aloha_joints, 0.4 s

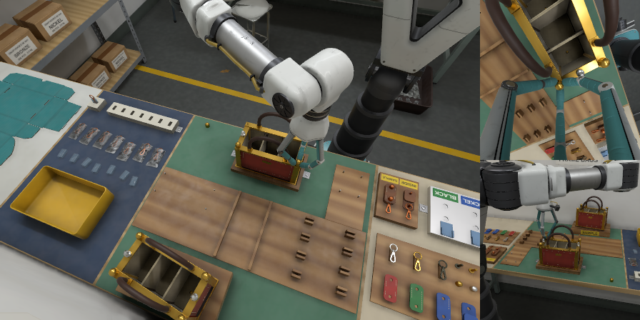R joints 93 50 -100 119 -93 82 119, 392 -139 131, -1 1 -100, -64 77 1, 10, tips 0 -12 199, 9 6 199, -10 6 199. Torso joints 387. Base. Camera 773 -84 740, -44 -28 -86, -49 87 -4
[1.619, 0.877, -1.738, 2.079, -1.623, 1.433, 2.080, 0.06, 0.000, -0.012, 0.199, 0.009, 0.006, 0.199, -0.010, 0.006, 0.199, 0.387, 0.000, 0.000, 0.000]

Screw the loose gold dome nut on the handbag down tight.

[1.637, 0.875, -1.759, 2.079, -1.620, 1.424, 1.502, 0.08, 0.000, -0.014, 0.199, 0.011, 0.007, 0.199, -0.012, 0.007, 0.200, 0.388, 0.000, 0.000, 0.000]
